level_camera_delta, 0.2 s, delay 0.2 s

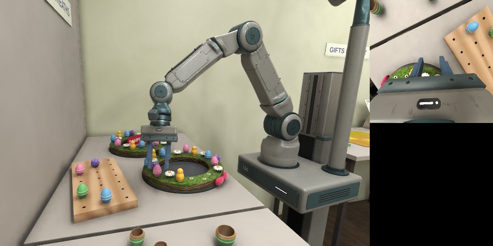R -75 255 614, -1 95 -31, -100 0 4, 41. Base. Camera 358, 1 19 98, 100 -3 0

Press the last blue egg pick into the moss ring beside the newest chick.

R471500482500535501500
